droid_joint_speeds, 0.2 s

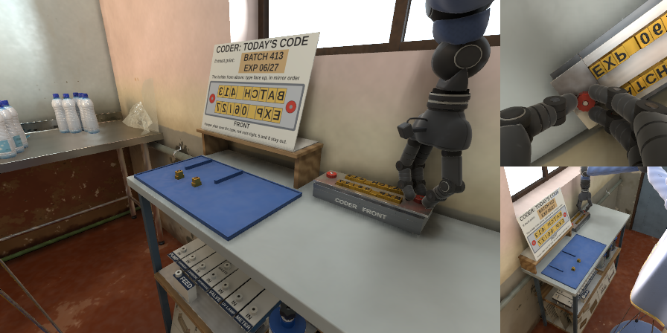R joints 103 45 -116 77 -75 12 65, 883 -469 69, 1 0 -100, 55 84 1, 13, tips 0 -19 175, 15 15 178, -15 17 178. Torso joints 638. Base. Camera 313 -606 320, 58 73 -36, 78 -63 -2

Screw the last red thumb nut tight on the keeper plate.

[-0.07, 0.03, 0.17, -0.01, -0.10, -0.08, 1.82, 1.00, 0.000, -0.007, 0.004, 0.000, 0.000, 0.000, 0.000, 0.000, 0.000, -0.015, 0.000, 0.000, 0.00]
